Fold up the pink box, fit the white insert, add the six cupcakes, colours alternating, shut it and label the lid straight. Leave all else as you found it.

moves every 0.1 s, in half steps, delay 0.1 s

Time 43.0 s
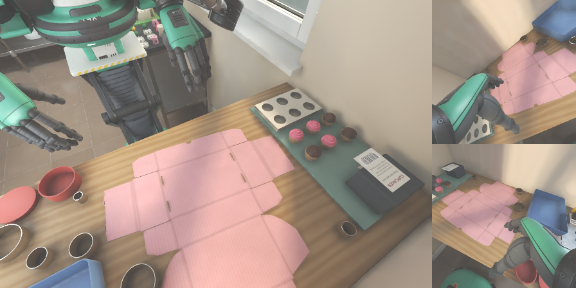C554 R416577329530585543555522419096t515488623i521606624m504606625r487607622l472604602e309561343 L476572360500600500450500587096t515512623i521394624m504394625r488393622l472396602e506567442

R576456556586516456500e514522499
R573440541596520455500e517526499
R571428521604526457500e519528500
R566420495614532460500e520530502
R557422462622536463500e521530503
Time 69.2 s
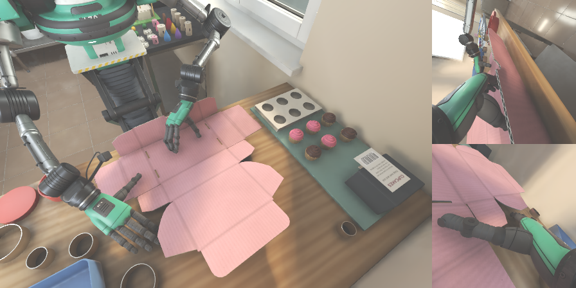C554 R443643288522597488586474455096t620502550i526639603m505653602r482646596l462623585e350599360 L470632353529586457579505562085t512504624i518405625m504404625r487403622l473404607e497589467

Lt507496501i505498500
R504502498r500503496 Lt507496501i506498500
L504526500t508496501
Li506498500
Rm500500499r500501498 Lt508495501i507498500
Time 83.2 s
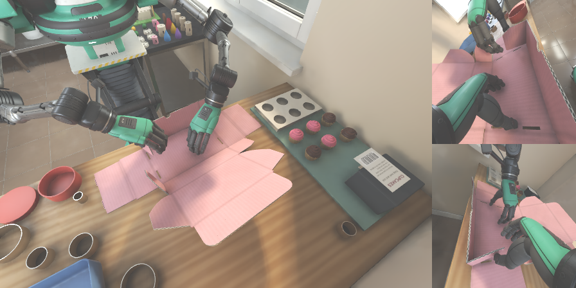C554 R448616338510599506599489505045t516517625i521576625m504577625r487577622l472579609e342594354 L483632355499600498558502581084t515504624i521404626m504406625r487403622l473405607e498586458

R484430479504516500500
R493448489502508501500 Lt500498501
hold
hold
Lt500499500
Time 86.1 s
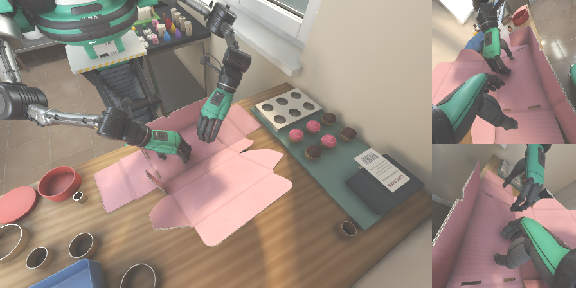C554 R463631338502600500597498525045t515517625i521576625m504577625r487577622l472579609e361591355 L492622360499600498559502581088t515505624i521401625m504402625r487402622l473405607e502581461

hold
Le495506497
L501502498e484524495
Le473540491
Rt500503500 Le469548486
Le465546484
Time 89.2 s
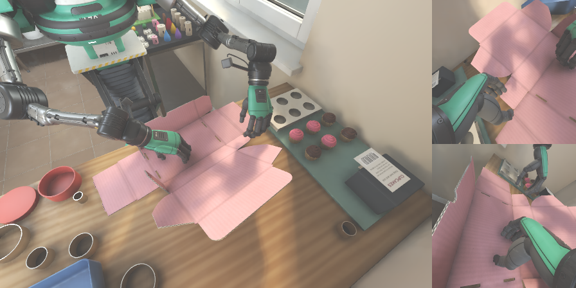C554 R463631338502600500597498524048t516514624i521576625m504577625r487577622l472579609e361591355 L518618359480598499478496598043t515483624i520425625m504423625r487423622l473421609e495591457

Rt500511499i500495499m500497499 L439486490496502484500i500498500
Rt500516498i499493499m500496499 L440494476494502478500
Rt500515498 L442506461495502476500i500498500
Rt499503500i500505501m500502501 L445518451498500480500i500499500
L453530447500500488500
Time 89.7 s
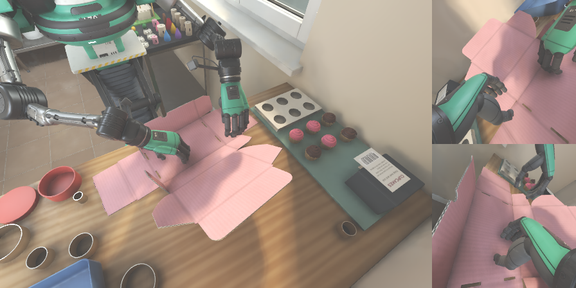C554 R463631338502600500597498524041t516516624i520570625m504573625r487577622l472579609e361591355 L503616354498600495479505598044t515483624i521424625m504423625r487423622l473421609e492594461

Rt499503501 L460538446
Ri500504500 L468548448
Rt498506500i500503500m500501500 L474550454
Rt498507500i500501500 L485534470
Rt498508500
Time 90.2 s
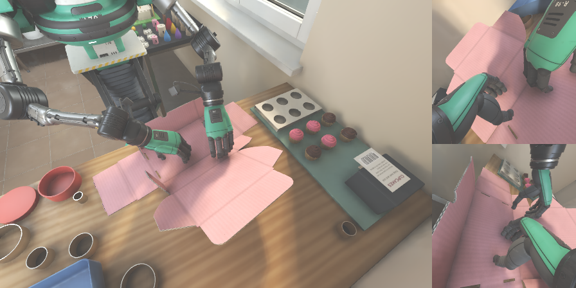C554 R463631338502600500597498525049t516513625i521577625m504576626r487577622l472579609e361591355 L493626342501600495480505598044t515483624i521424625m504423625r487424622l473421609e486598451

Rt498509500i500499500
hold
Rt498510499
L502502497
Rt498511499
Rt498511499 L503504495
Rt498512499 L505504496
hold
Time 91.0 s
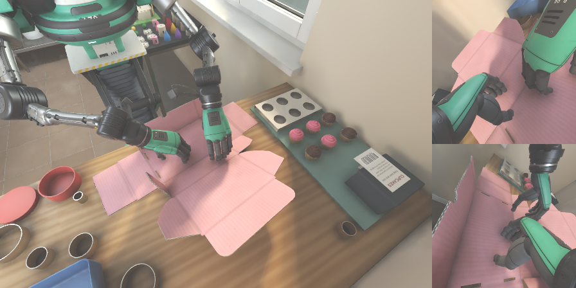C554 R463631338502600500597498524047t515515625i521576625m504577625r487577622l472579609e361591355 L493627341501600495480506598044t515483624i521424625m504423625r487423622l473421609e485599450

Rt498512499
Rt498513499 Lr500499499
L513488513
Rt498514499 L532460537
Rt498514498 L546438555501500503500
L552430561501500505500r500500501
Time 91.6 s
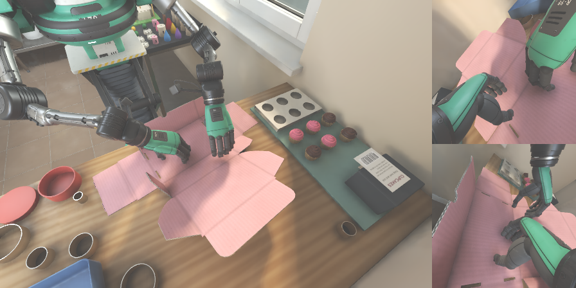C554 R463631338502600500597498524046t516515625i521576625m504576625r487577622l472579609e361591355 L496623344502600494480506598044t515483624i521424625m504423625r487423621l473421609e488598453

Rt498514498 L552432554503500511500
Rt498513498 L546436544502502517500
L523456551494508518500
Rt499508499 L486486575484516511500e492508593
Rt500505500 L457510597477522507500e469518632
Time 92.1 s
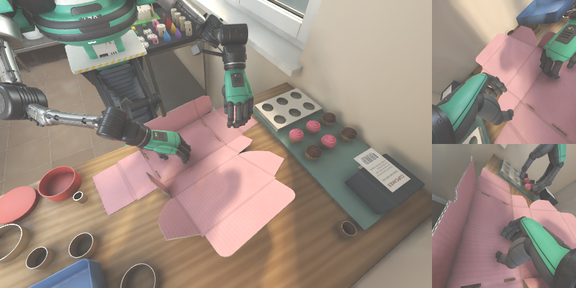C554 R463631338503600501597497525038t514523623i521575625m504576625r487577622l472579609e361592355 L506606359492599493481505598044t515483624i521424625m504423625r487423622l473421609e495591463

Rt500502500i500502500 L445518605473526507500e439528638
Rt500501501m500501500 L444518604470528508500e417530630
Rt501500501 L445520602472526509500e401526616
Rt501498501 L453522591474524508500
Rt501497501 L468524567480518507500
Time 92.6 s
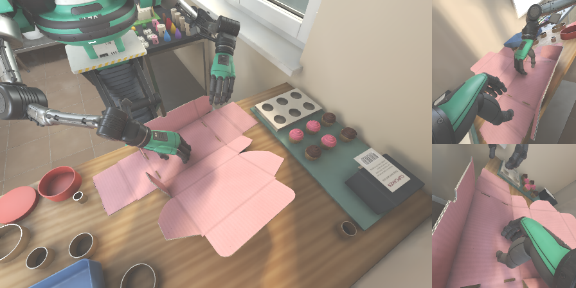C554 R463631338503600500597497525038t513524623i521577625m504577625r487577622l472579609e361592355 L492609385482594471501529596044t515483624i521424625m504423625r487423622l473421609e478598496

Rt502496502i500499500 L485532538486512504500
Rt502495502 L500548507494508503500
Rt502494502 L510562487
Rt503493502 L514568480
Rt504493501 L521562468503502499500
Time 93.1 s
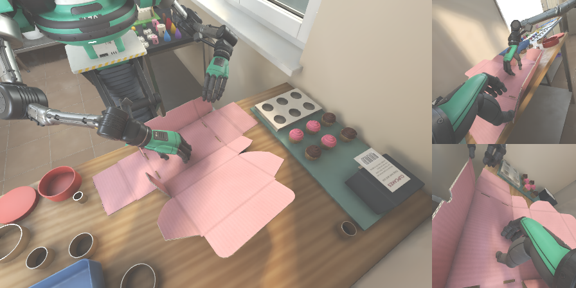C554 R464631338503600500597497525039t513522624i521576625m504577625r487577622l472579609e361591355 L489617394475589463510541591049t519488624i521424625m504423625r487423622l473421609e465601504

Rt504492501 L534528450504502498500t498497500
Rt504492501 L537496438510506494500
Rt503492501 L528488426519510491500
Rt503491501 L510490420524514486500
L489492419526516483500t500501500
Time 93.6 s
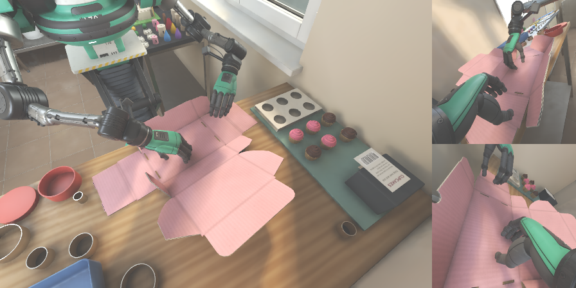C554 R464631338503600500597497525041t514521624i521576625m504577625r487577622l472579609e361591355 L495624381477593472516532593044t515482624i521424625m504423625r487423622l473421609e478601491

Rt504490501 L470492429525520482500
Rt504490501 L456494441518522481500
Rt504489501 L446496457508528482500
L444498474501532487500
Rt504488501 L443500487496536491500
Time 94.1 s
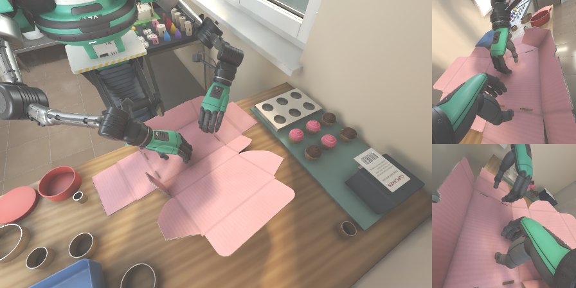C554 R464631338503600500597497525042t515520624i521576625m504577625r487577622l472579609e361591355 L488623365490599493538511592044t515483624i521424625m504423625r487423622l473421609e489597470

L439506497496538495500
Rt504488501 L436510506496536495500
Rt504487501 L436516518498532496500
L462512517500516500500e489510507
L514496499502490504500
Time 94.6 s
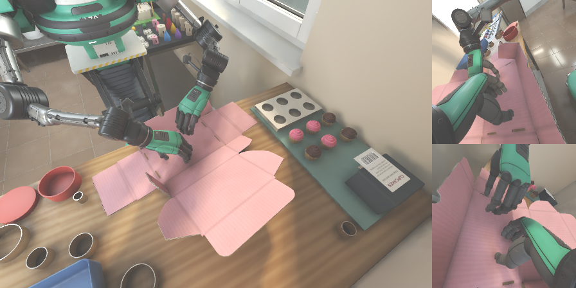C554 R464631338503600500597497525042t515519624i521576625m504577625r487577622l472579609e361591355 L472625366494600492566510575044t515483624i521424625m504423625r487423622l473421609e488598467

Rt505486501 L556480484501470505500
L571472482503462506500
L567468488504464505500
Rt505486501 L561464499504464505500
Rt505485501 L548452505503470506500
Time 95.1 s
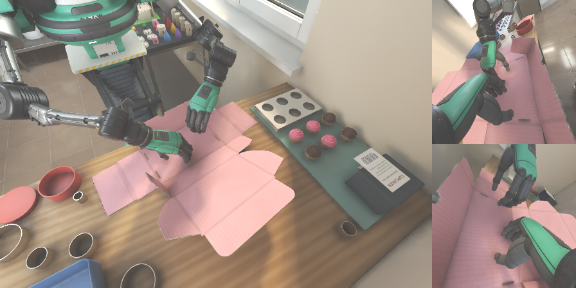C554 R464631338503600500597497525043t515519624i521576625m504577625r487577622l472579609e361591355 L483620364491599493548510587044t515483624i521424625m504423625r487423622l473421609e489597467

L533432508501478505500
L519432507501486503500
Rt505485501 L508460502
hold
Rt505484501
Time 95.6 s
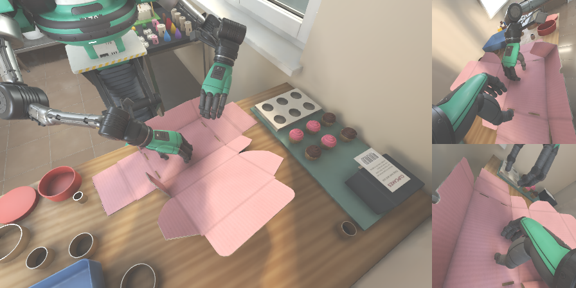C554 R464631338503600500597497525043t515518624i521576625m504577625r487577622l472579609e361591355 L491606366489599492531511595044t515483624i521424625m504423625r487423622l473421609e493594468

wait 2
Rt505484500
L497500498
Rt505483500
hold
Rt504489500
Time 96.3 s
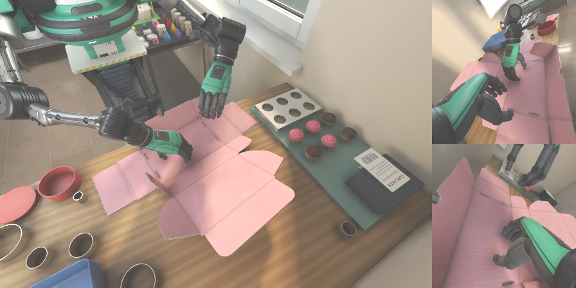C554 R464631338503600500597497525048t516513625i521576625m504577625r487577622l472579609e361591355 L490606366489599492531511594044t515483624i521424625m504423625r487423622l473421609e493594468

Rt503492500
Rt502495500
Rt501498500
Rt500500501
Rt499502501 L504500498502498501500
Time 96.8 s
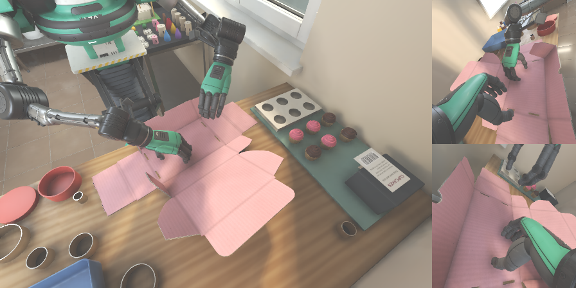C554 R464631338502600500597498525054t518508624i521576625m504577625r487577622l472579609e361591355 L490606366489599492531511594044t515483624i521424625m504423625r487423622l473421609e493594468

R494524499t499504501 L536510486507484504500
Rt499506501 L580524471514468511500
Rt498507500 L605536460520458514500
R497526498t498508500 L610540458520454514500
Rt498510500 L609538460518454513500
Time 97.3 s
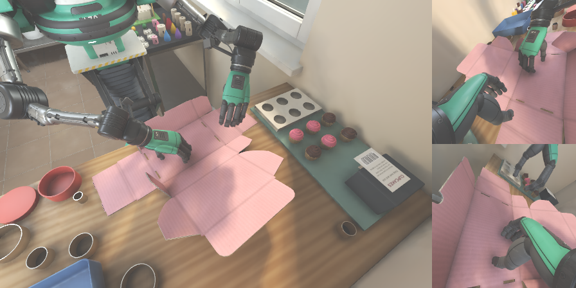C554 R463631338502600500597498525052t517509625i521576625m504577625r487577622l472579609e361591355 L506611361482598500508501600044t515483624i521424625m504423625r487423622l473421609e494592461

Rt498511500 L606534462516456512500
Rt498513499 L584532468516462509500
Rt497514499 L558534476514468508500
Rt497515499 L528546484510480503500
Rt497516499m500499500 L503556490
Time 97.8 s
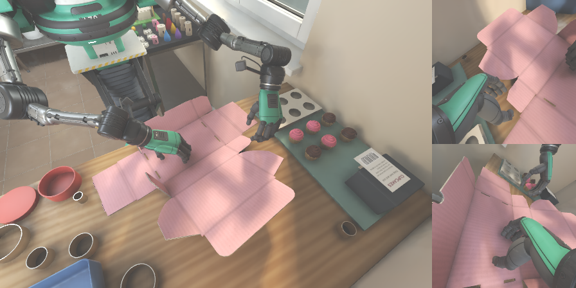C554 R463631338501600500597499524051t516511625i521576625m504577625r487577622l472579609e361591355 L526619354471596506475487596044t515483624i521424625m504423625r487423622l473421609e496586447

Rt497517498 L491554495
Rt497518498 L489540498
Rt497519498 L486510512499500497500
Rt497520497 L477482528500502496500i501503500
Rt496521497 L466464534499504495500i502507500
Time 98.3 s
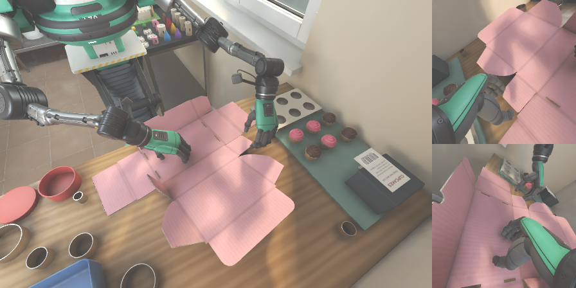C554 R463631338501600500597499524049t516512625i521576625m504576625r487577622l472579609e361591355 L524626355474596505473488595048t515483624i519417625m504423625r487423622l473421609e494589448

Rt497520497 L455458529500504493500i502509500
Ri499501501 L444466516499504490500i502511500
Rm500501500 L436478502497504489500i502512500
Rt500510499 L429492486495506485500i504509500
Rt501503500i500505501 L427506473493506480500
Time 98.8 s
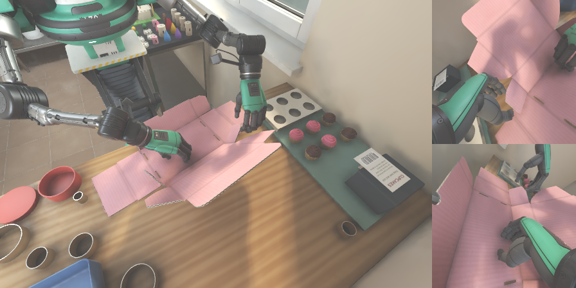C554 R464631338504600501597496525029t512530622i520572625m504576625r487577622l472579609e361592355 L514616360484599500472495596043t515483624i519427625m504423625r487423622l473421609e495591460

Rt501498501 L440504460491502476500i502501500
Rt501494502i500506501 L444518453494502478500i502498500
Rt502491502 L449532449497502485500i501497500
Rt502488503i500506501 L456540449i501496501
Rt502485503i500507501 L464550451i500495501
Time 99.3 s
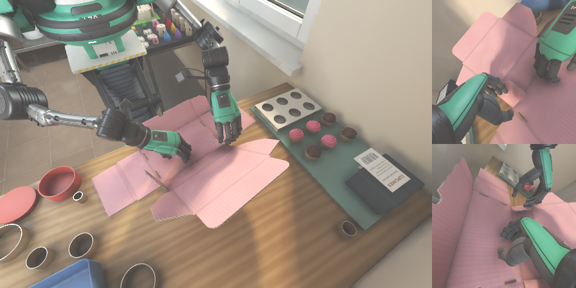C554 R463631338505600501597495525028t513532622i521573625m504576625r487577622l472579609e360592355 L499620349502600495474505596042t515483624i523429625m504423625r487423622l473421609e490596457

Rt503483503i500508501 L472554458i500495501
Rt503480503 L498516492
Rt503478503 L528464531i499496500
Rt503476502i500505500 L548428552501500503500
Rt503474502 L551422556502500508500
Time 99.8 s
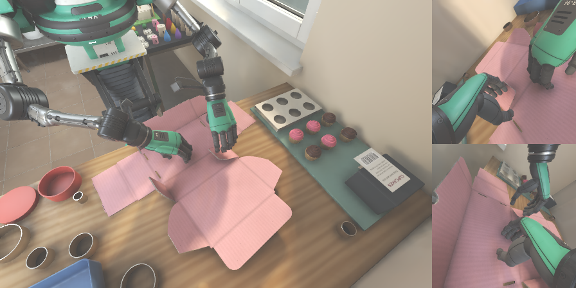C554 R464631338504600501597495525035t515528623i521580626m504576625r487577622l472579609e361592355 L498622347502600495474506596045t515483624i522423626m504424625r487423622l473421609e487598454

Rt503473502i500500499 L546426548504500514500i499501500
Rt504475501i500496499 L537436540503502518500
R489526496t503477501i500495500 L504464556495508516500i500501500
L467496580483516509500
L442516598476520505500e467516639
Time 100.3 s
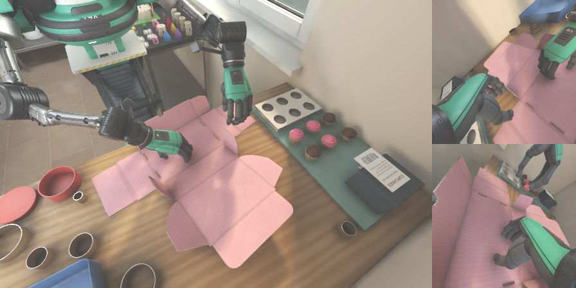C554 R465631338503600500597497525047t517515624i521577625m504576625r487577622l472579609e361591355 L504607362490599493477504597044t515483624i521424626m504423625r487423622l473421609e494592463

L435518603475522504500e439524638
Rt500489500 L433522602474524505500e415526633
Rt500493500 L432526604474524505500e392518629
Rt499496500 L439528596476522505500e386508611
Rt499500500 L446528584479518504500
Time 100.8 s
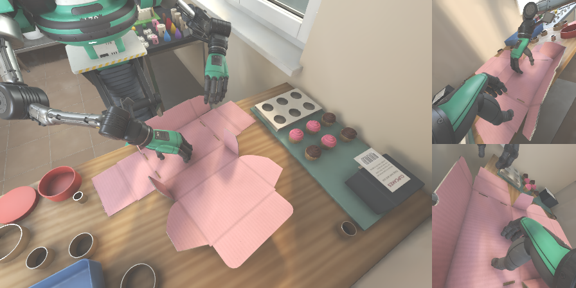C554 R464631338502600500597498525055t517506625i521576626m504576625r487577622l472579609e362591355 L487612389483594472496528596044t515483624i521424626m504423625r487423622l473421609e476598499

Rt498502500 L460532560484514504500
Rt498504500 L476532537487510502500
Rt498505500 L495538509492508502500
Rt498507500 L511548485
Rt498509500 L524554470499502502500
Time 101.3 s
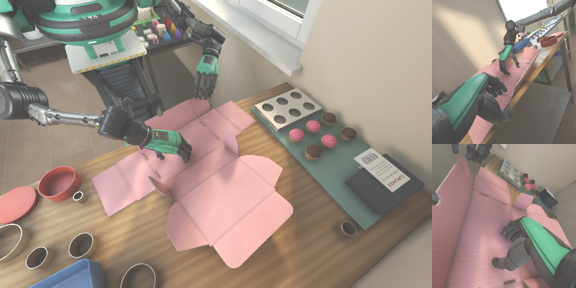C554 R464631338502600500597498524054t516508625i521578626m504576625r487577622l472579609e361591355 L480620399477590462504540591044t515483624i521424626m504423625r487423622l473421609e456598513

Rt498510500i500498499 L528556463500500500500
Rt497512499i500497499 L534530458504500498500
Rt497513499 L540494452508502495500
Rt497514499i500500501 L534470441513508494500
Rt497515499 L522470432521512492500t500499500
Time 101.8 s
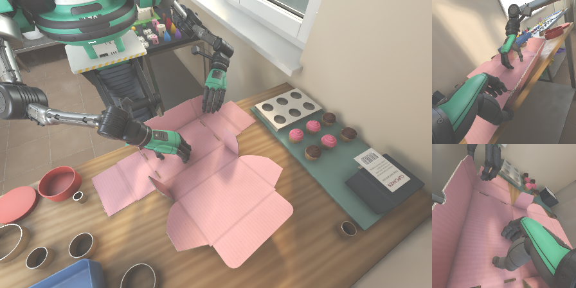C554 R463631338502600500597498524051t516510624i521575625m504577625r487577622l472579609e361591355 L488626389478591465507537593045t515483624i521424626m504423625r487423622l473421609e465601504

Rt497516499 L504474426526516487500
Rt498516499i500501500 L486478425528516484500e578484407
Rt498515499i500502500 L470482433524520484500e554492409
L456488444517524482500t501498500
Ri500502500 L448494458508528486500t501497500
